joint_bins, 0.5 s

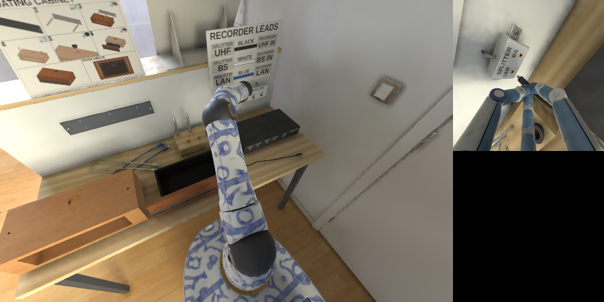R joints 14 57 -42 66 -102 -47 -69, 703 -362 941, 64 -9 -76, -75 11 -65, 0, tips 0 -4 144, 7 3 147, -7 3 146. Torso joints 501. Base. Camera 5 108 1523, 55 -37 -75, -55 -83 0

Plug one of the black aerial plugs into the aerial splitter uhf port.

131 141 124 100 119 120 150 76 128 128 128 128 128 128 128 128 128 128 128 128 128
